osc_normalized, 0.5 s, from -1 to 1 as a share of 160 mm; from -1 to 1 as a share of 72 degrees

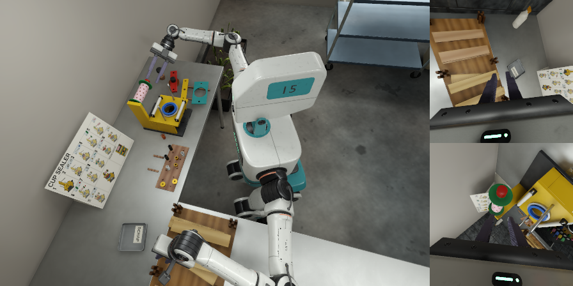R 493 -476 280, 60 64 -47, -74 24 -63, 40. L 484 379 307, 50 0 -86, 75 -50 44, 25. Base. Camera 231 449 1209, 1 -46 -89, -98 16 -9

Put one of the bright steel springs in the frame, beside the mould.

[-0.131, 0.680, 0.176, -0.068, 0.161, 0.057, 0.38, 0.000, 0.000, 0.000, 0.000, 0.000, 0.000, 0.60, 0.000, 0.000, 0.000]
